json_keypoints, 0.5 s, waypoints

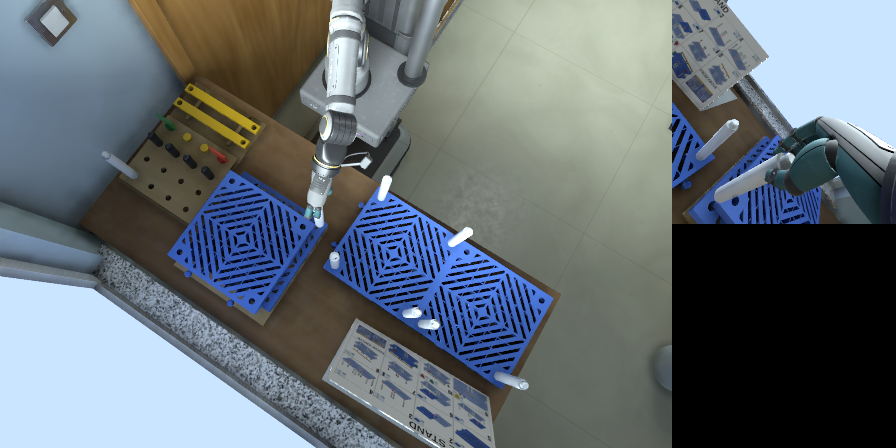R 483 195 284, 13 0 -99, 98 14 12, 17, tips 13 25 104, 19 53 105, 3 55 105. Base. Camera 675 377 1264, -18 -13 -98, -55 83 -1
{"arm": {"points": [467.8, 194.8, 403.4, 464.9, 192.7, 282.1, 500.8, 197.8, 286.7], "thumb": [13.0, 25.1, 104.1], "index": [19.1, 53.3, 105.0], "middle": [2.5, 55.2, 104.9]}, "base": [0.0, 0.0, 0.000]}

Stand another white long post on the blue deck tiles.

{"arm": {"points": [404.1, 382.3, 403.6, 407.4, 382.4, 283.2, 427.4, 390.8, 285.7], "thumb": [15.1, 47.1, 95.9], "index": [17.5, 39.5, 100.0], "middle": [3.3, 47.0, 101.7]}}
